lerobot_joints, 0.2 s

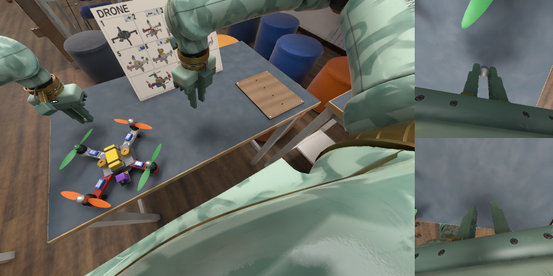R joints 119 40 -106 116 131 -96 81, 439 -155 122, 0 0 -100, 36 -93 0, 26. L joints 104 26 -105 67 127 -95 54, 614 199 50, 0 0 -100, 24 97 0, 17. Torso joints 277. Base. Head -29 60. Camera 150 -32 435, 44 -24 -87, -48 -88 0
{"right_j1.pos": 119.0, "right_j2.pos": 39.7, "right_j3.pos": -106.1, "right_j4.pos": 115.8, "right_j5.pos": 130.9, "right_j6.pos": -96.4, "right_j7.pos": 81.2, "right_grip.pos": 24, "left_j1.pos": 104.1, "left_j2.pos": 26.3, "left_j3.pos": -105.3, "left_j4.pos": 66.5, "left_j5.pos": 127.3, "left_j6.pos": -94.7, "left_j7.pos": 53.7, "left_grip.pos": 15, "t1.pos": 276.9, "forward.pos": 0.0, "left.pos": 0.0, "turn_left.pos": 0.0, "pan.pos": -28.5, "tilt.pos": 60.2}

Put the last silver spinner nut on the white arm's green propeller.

{"right_j1.pos": 118.9, "right_j2.pos": 39.7, "right_j3.pos": -106.1, "right_j4.pos": 115.9, "right_j5.pos": 130.8, "right_j6.pos": -96.4, "right_j7.pos": 81.2, "right_grip.pos": 24, "left_j1.pos": 108.0, "left_j2.pos": 27.9, "left_j3.pos": -108.5, "left_j4.pos": 70.6, "left_j5.pos": 129.8, "left_j6.pos": -94.1, "left_j7.pos": 63.9, "left_grip.pos": 7, "t1.pos": 277.2, "forward.pos": 0.0, "left.pos": 0.0, "turn_left.pos": 0.0, "pan.pos": -28.4, "tilt.pos": 60.1}
